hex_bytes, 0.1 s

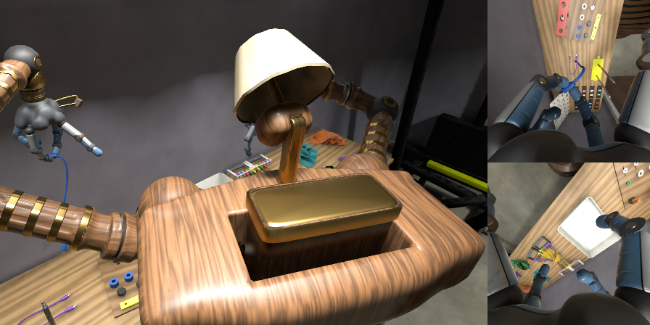R 112 643 1129, 0 100 1, -70 0 72, 163, tips 0 -148 155, 79 1 179, 0 35 132, -80 0 179. L -559 554 857, 0 100 0, 100 0 -7, 163, tips 0 149 155, 14 1 177, 0 -34 132, -15 -1 178. Base. Camera 1170, 3 54 84, 100 -5 0

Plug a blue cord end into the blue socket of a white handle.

7FB7FF8018008008002AE8008008008008008008008008008008008008038047FF8008008002A380080080080080080080080080080080080087C6FF801
